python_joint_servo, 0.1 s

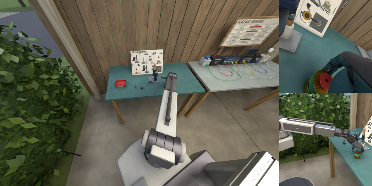R joints 48 81 155 1 -44 -2, 560 -535 53, 0 0 -100, 69 -72 0, 47, tips 15 14 122, 24 78 123, 6 76 123, -8 30 73, -17 31 65. Torso joints 670. Base. Camera 21 132 826, 56 -31 -77, -48 -88 0
arm.servo_j([0.831, 1.417, 0.155, 0.018, -0.768, -0.029])
arm.gripper.move(0.047)
arm.move_thumb(0.015, 0.014, 0.122)
arm.move_index(0.024, 0.078, 0.123)
arm.move_middle(0.006, 0.076, 0.123)
arm.move_ring(-0.008, 0.030, 0.073)
arm.move_little(-0.017, 0.031, 0.065)
torso.move(0.670)
base.move(0.000, 0.000, 0.000)

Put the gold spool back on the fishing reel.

arm.servo_j([0.832, 1.441, 0.153, 0.018, -0.792, -0.030])
arm.gripper.move(0.033)
arm.move_thumb(0.015, 0.024, 0.121)
arm.move_index(0.024, 0.073, 0.123)
arm.move_middle(0.006, 0.070, 0.122)
arm.move_ring(-0.008, 0.029, 0.069)
arm.move_little(-0.016, 0.030, 0.061)
